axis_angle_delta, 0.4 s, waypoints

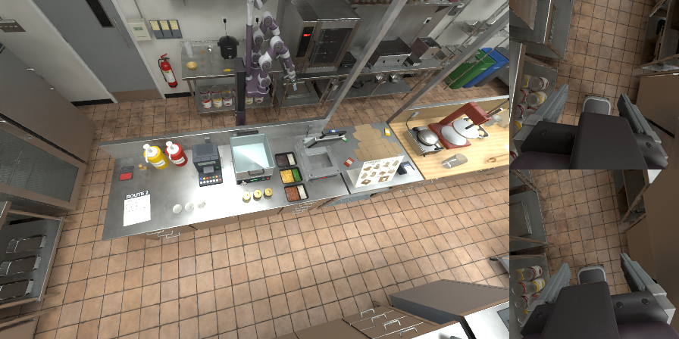R 396 -170 354, 42 1 -91, 0 -100 -1, 94. L 397 169 354, 41 0 -91, 0 -100 0, 94. Base. Camera -383 -1605 1540, 14 42 -90, 98 -20 6

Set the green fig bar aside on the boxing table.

right position: -0.1 0.0 0.0
left position: -0.1 0.0 0.0; rotation: 0.80 0.51 -0.33 0.4
base: 12.2 0.0 -0.1
